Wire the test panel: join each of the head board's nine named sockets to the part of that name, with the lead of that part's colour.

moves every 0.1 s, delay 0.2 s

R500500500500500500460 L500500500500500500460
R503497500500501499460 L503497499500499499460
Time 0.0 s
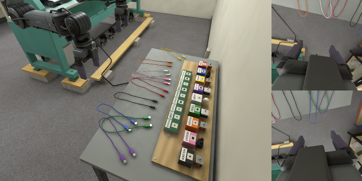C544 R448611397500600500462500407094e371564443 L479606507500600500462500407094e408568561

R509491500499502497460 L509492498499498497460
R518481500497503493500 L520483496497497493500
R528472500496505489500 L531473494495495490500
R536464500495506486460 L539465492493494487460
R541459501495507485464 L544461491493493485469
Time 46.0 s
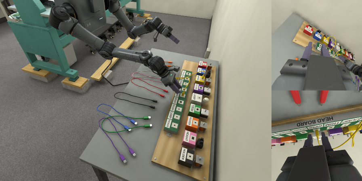C544 R563662423566570473537500593033e452638488 L577634514577545455475457413033e495656605

R477480507484484505500 L498502492502501499500
R485488502475476508500 L496503484504502499500
R493493499468470511500 L495505478505502499500
R497496496464467512500 L495507473506503498500
R499496496463466513500 L493507470508503497500
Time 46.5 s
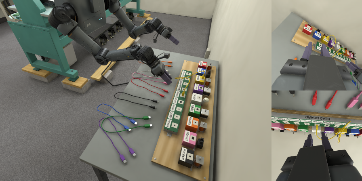C544 R551652428568568472507532594033e442649484 L576635509577547456473462412033e500653604

R498497497462467513500e482506473 L492507469508503497500
R498496496462467513500 L493507470508504498500
R498496496462467514500 L492507469508504498500
R499496496461468514500 L491507469507504498500
R499496496461469515500 L493507470507504498500
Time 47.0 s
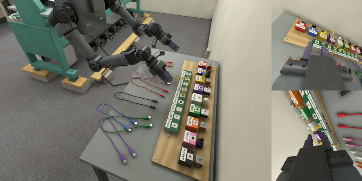C544 R550649426570563467446577534033e432652469 L572639492576549458466476409033e509644595

R499496496461470515500e485490463 L492508469508504498500
R498496496461470515500e485486461 L492507469508503498500
R498496496461471516500e487482462 L492507470507503499500
R499496497464473515500e489479466 L493507472507504499500
R499497497468477514500 L494506475506504498500
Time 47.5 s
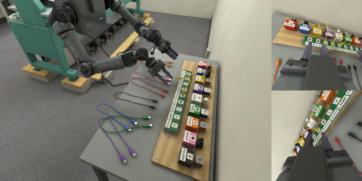C544 R549647424573557463434547442033e424645449 L568643475576552461459492409033e512637581

R499498498476484510500 L496504482504503499500
R499499499486490506500 L497503490
R500500500494495503500 L498501496501500500500
L499500499
hold
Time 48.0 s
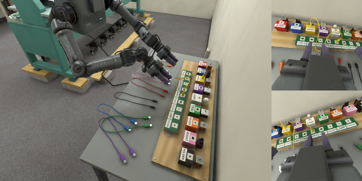C544 R548646422575554461454500411033e421638439 L565646464575554462455500411033e511634573

hold
B500500499
B500500489
B499499472
B499499458
B499499456
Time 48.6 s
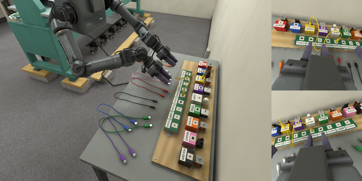C544 R546646419574554460452500412033e416638438 L564646461574554460453500412033e511634569

B499499465
B499500482
hold
hold
hold
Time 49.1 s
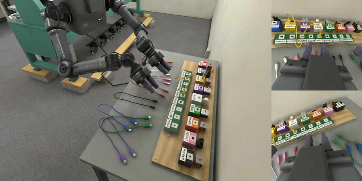C544 R527646403568554451442500419033e404638438 L550646442569554451442500418033e512634558

hold
hold
hold
hold
R499508504502500503494 L499507499501500502494
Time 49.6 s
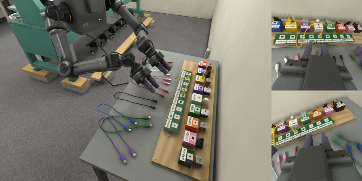C544 R528646404569554451442500419033e404638438 L550646443569554452443500418033e512634559

R499518509504500506500 L497515497503500505500
R501528512506500509500 L495525494506500507500
R504532511507500511500 L494533492507500509500
R506528505506500508500 L498532490506500509500
R507519500504500505500 L502527490505500507500
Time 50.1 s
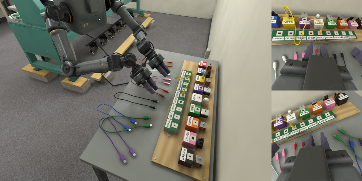C544 R528656408562565456442500418027e410640443 L549655441564563455442500418027e506637554

R505511499 L504518492503500504500
R504503499 L505509495
L504504498
R500500500 L502501499
hold
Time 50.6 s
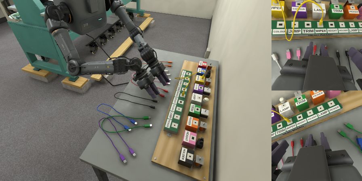C544 R531663408558571459442500418027e414639445 L550665437558571460443500418027e502636548

hold
hold
L500506500
L501513499
L500521499
L500525499
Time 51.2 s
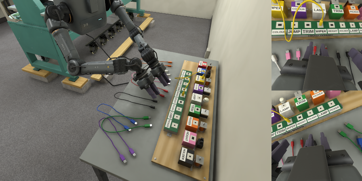C544 R531663408558571459442500418027e413639445 L551667437558571460443500418027e501636548

L500524500500499500500
L500519500
L500513500
L500508500
hold
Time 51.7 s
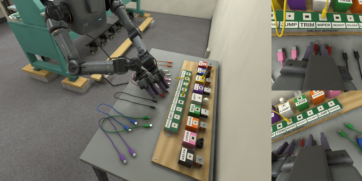C544 R531663408558571459442500418027e413639445 L551679436558571460443500418027e499637547

hold
L500501500500500500473
hold
hold
hold
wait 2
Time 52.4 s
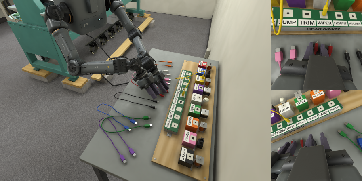C544 R531663408558571459442500418027e413639445 L551680436559570460443500418019e499637547

hold
R501500501 L501496501
R502500504 L502491504
R505499513 L507486513
R510499523500499500500 L511486525
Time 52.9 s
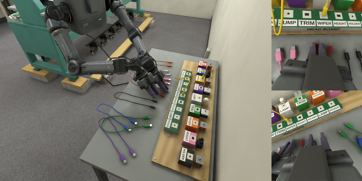C544 R531663409558571459442500418027e414639445 L551678437559571460443500418012e500638548

R515500533 L515490536
R517500537 L518494541
R518501530 L515496533e509510529
R517504518 L509498520
R513506505 L504499507
